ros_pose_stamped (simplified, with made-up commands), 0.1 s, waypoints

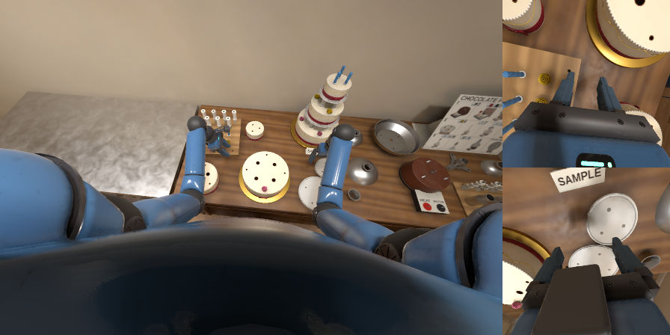R 515 -300 110, 0 0 -100, 0 -100 0, 94. L 529 180 102, 5 -44 -90, -99 -11 0, 44. Base. Camera 91 6 854, 42 5 -90, 11 -99 0
right_pose: {position: {x: 0.5149, y: -0.2999, z: 0.1101}, orientation: {x: -1.000, y: 0.000, z: 0.000, w: 0.000}}
right_gripper: {position: 0.0940}
left_pose: {position: {x: 0.5286, y: 0.1802, z: 0.1021}, orientation: {x: 0.724, y: -0.651, z: 0.169, w: 0.153}}
left_gripper: {position: 0.0436}
base: {forward: 0.0000, left: 0.0000, turn_left: 0.000}

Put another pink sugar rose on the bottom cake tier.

right_pose: {position: {x: 0.5149, y: -0.3000, z: 0.1107}, orientation: {x: -1.000, y: 0.000, z: 0.000, w: 0.000}}
left_pose: {position: {x: 0.5663, y: 0.2225, z: 0.0801}, orientation: {x: 0.724, y: -0.653, z: 0.165, w: 0.149}}
base: {forward: 0.0001, left: 0.0002, turn_left: 0.001}
